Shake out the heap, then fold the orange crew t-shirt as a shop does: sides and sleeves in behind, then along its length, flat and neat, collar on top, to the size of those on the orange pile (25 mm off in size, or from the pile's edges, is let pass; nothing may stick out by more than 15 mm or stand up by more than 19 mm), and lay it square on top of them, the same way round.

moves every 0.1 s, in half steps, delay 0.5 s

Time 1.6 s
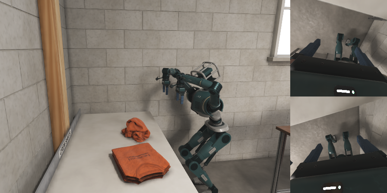C513 R548610747500600501486499599110e581567813 L571614675501600500486500599110e627573628

hold
B504501500
B513505500
B526511500
B539516500
B549519500
B556522500
B558523500
B557523500
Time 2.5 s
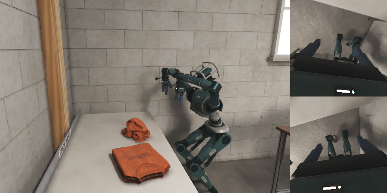C513 R545610745500600500486500599110e579567812 L568614674501600500486500599110e625573627

B553521500
B546518500
B535514501
B523510501
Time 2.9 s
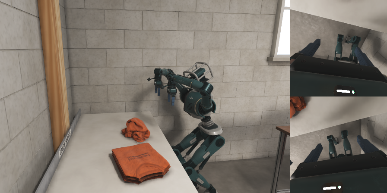C513 R525611734500600501486499599110e561567802 L548614662501600500486500599110e607573617

B510504500
hold
hold
hold
